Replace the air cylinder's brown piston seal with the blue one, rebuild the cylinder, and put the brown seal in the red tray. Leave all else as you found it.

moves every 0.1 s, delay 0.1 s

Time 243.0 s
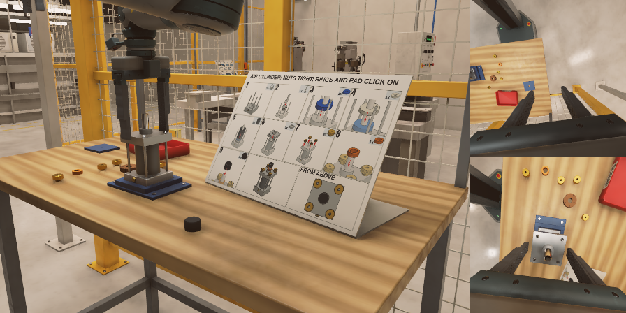C514 R448540478500600500562500579100e491476404 L340464586500600499421500561070e261423566

R499444520500488500500
R499459538500480500460
R498480553500475500460
R498502561499472500460
R498519563500471500476
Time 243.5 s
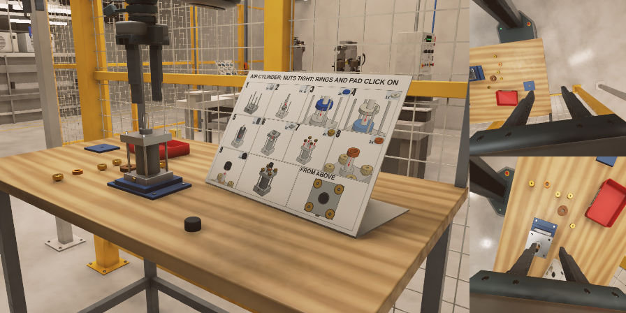C514 R448527494499600499537501593036e490469418 L340464586500600499421500561070e261423566

R498533559500471500500
R499543553501471499500
R499552544501471499500
R500559537501471499500
R500564529501471500500
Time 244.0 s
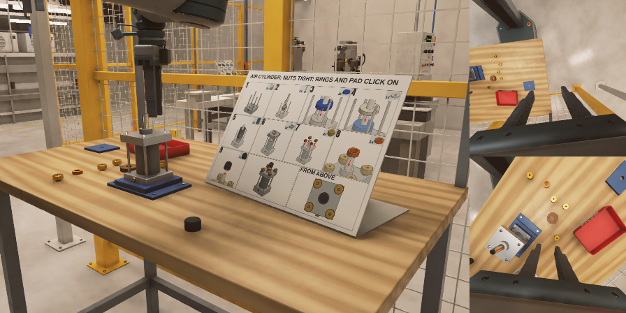C514 R447542513500600499503501600036e483476436 L340464586500600499421501561070e261423566

R500568521501471500500
R500564513502470500500
R500555507502470500500
R500540502502475499500
R500523500501484499500
